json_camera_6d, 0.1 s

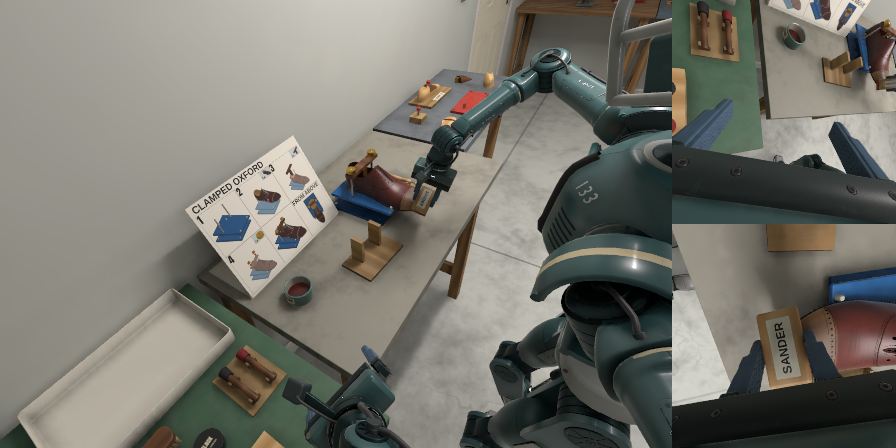R 263 -74 1060, -9 67 74, -87 -41 26, 43. L 9 248 559, -11 4 99, 71 -70 11, 110. Base. Camera 1634, -9 -74 -66
{"right": {"position": [0.263, -0.074, 1.060], "rotation": [-0.480, 0.621, -0.619, -0.872, -0.413, 0.262], "gripper": 0.043}, "left": {"position": [0.009, 0.248, 0.559], "rotation": [-0.697, -0.716, -0.050, 0.708, -0.697, 0.108], "gripper": 0.110}, "base": [0.000, 0.000, 0.000]}

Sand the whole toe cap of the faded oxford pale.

{"right": {"position": [0.240, -0.079, 1.066], "rotation": [-0.519, 0.603, -0.607, -0.855, -0.390, 0.343], "gripper": 0.033}, "left": {"position": [0.008, 0.248, 0.560], "rotation": [-0.698, -0.715, -0.048, 0.708, -0.698, 0.108], "gripper": 0.110}, "base": [0.000, 0.000, 0.000]}
